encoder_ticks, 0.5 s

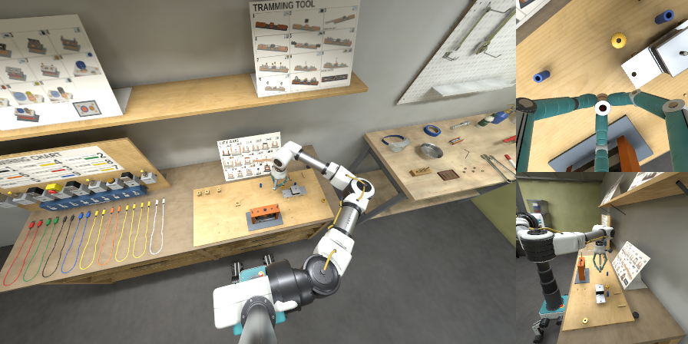R joints 82 54 -83 96 -96 90 17, 520 -240 137, 1 0 -100, -91 -42 -1, 14, tips 0 -13 198, 12 7 199, -12 6 199. Torso joints 437. Base. Camera 50 -25 1089, 53 -11 -84, -21 -98 0
2978,2664,1100,3141,957,3072,2241,14,0,-13,198,12,7,199,-12,6,199,437,0,0,2048

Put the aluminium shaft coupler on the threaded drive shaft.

3051,2634,1120,3378,1045,3151,2224,0,0,-3,195,-4,-2,193,5,-3,192,436,0,0,2048
